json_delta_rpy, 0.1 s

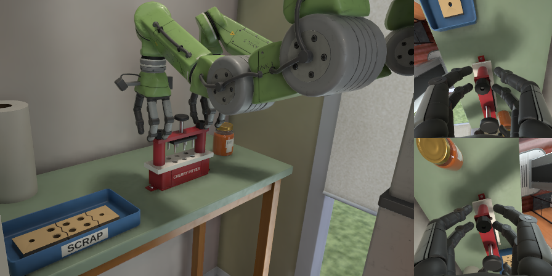R 458 -28 961, 0 0 -100, -97 23 0, 37, tips 18 -26 146, 18 26 147, -18 26 147, -18 -26 146. L 468 151 962, 0 0 -100, 98 -22 0, 38, tips 18 27 146, 18 -27 147, -18 -27 146, -18 26 147. Base. Camera -201 660 1246, 65 -68 -33, -71 -70 6

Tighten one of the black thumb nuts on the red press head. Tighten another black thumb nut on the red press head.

{"right": {"position": {"x": 1.9, "y": -0.1, "z": -0.1}, "rotation": {"roll": 0.0, "pitch": 0.1, "yaw": 6.2}, "grip": 0.14, "thumb": {"thumb_x": 0.0, "thumb_y": -1.3, "thumb_z": 0.0}}, "left": {"position": {"x": -2.3, "y": -0.1, "z": 0.3}, "rotation": {"roll": 0.0, "pitch": -0.1, "yaw": 6.4}, "grip": 0.14, "thumb": {"thumb_x": 0.0, "thumb_y": -3.1, "thumb_z": 0.0}, "middle": {"middle_x": 0.0, "middle_y": 2.5, "middle_z": 0.0}, "ring": {"ring_x": 0.0, "ring_y": -2.2, "ring_z": 0.0}}}
